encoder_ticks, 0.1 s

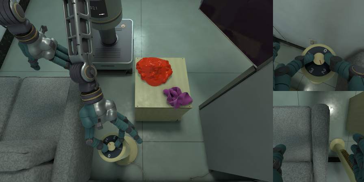R joints -18 46 -19 94 -9 44 -79, 724 -146 841, 0 0 -100, 0 100 0, 202, tips 0 -119 232, 37 116 235, 0 116 235, -37 116 235. L joints -20 79 -42 51 -13 18 138, 1134 188 835, 69 24 -69, 35 -94 2, 28, tips 0 31 231, 37 -127 232, 0 -25 233, -37 -125 232. Torso joints 19. Camera 1173 301 1550, -39 0 -92, 0 100 1
1840,2569,1831,3117,1941,2545,1155,202,0,-119,232,37,116,235,0,116,235,-37,116,235,1822,2946,1574,2624,1898,2249,3621,28,0,31,231,37,-127,232,0,-25,233,-37,-125,232,19

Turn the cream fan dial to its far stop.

1840,2569,1831,3117,1941,2546,1155,202,0,-119,232,37,116,235,0,116,235,-37,116,235,1788,3024,1461,2544,1926,2349,3768,16,0,31,231,37,-127,232,0,-25,233,-37,-125,232,19
